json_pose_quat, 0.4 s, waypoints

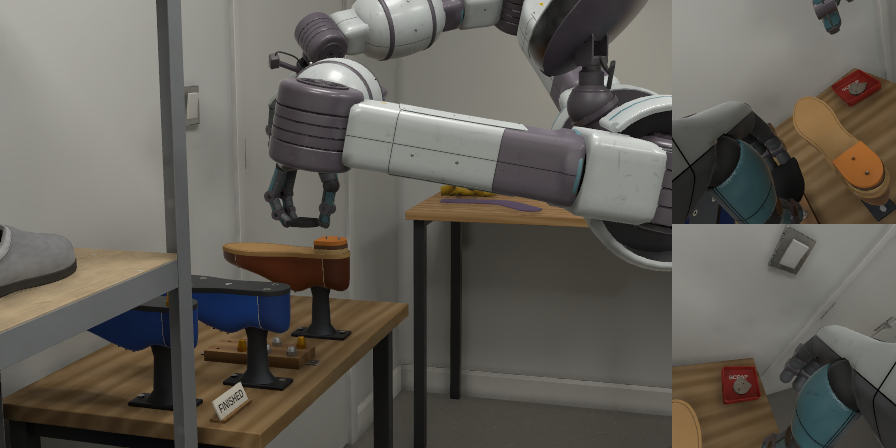R 697 -484 349, 0 1 -100, 52 -86 0, 70, tips 21 12 153, 30 103 154, 6 103 154. L 636 -253 252, 0 0 -100, -93 36 0, 48, tips 21 -23 153, 31 -91 155, 7 -92 154. Base. Camera 410 1650 567, 9 -98 -17, -100 -9 -1
{"right": {"position": [0.697, -0.484, 0.349], "rotation": [0.002, -0.963, -0.268, -0.002], "gripper": 0.070, "thumb": [0.021, 0.012, 0.153], "index": [0.030, 0.103, 0.154], "middle": [0.006, 0.103, 0.154]}, "left": {"position": [0.636, -0.253, 0.252], "rotation": [0.002, 0.565, -0.825, 0.000], "gripper": 0.048, "thumb": [0.021, -0.023, 0.153], "index": [0.031, -0.091, 0.155], "middle": [0.007, -0.092, 0.154]}, "base": [0.000, 0.000, 0.000]}

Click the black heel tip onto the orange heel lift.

{"right": {"position": [0.702, -0.493, 0.355], "rotation": [-0.001, -0.963, -0.268, -0.005], "thumb": [0.022, 0.012, 0.153], "index": [0.030, 0.104, 0.154]}, "left": {"position": [0.600, -0.333, 0.239], "rotation": [0.001, 0.615, -0.788, 0.001], "gripper": 0.033, "thumb": [0.028, -0.077, 0.132], "index": [0.029, -0.055, 0.143], "middle": [0.006, -0.071, 0.148]}, "base": [0.000, 0.000, 0.001]}
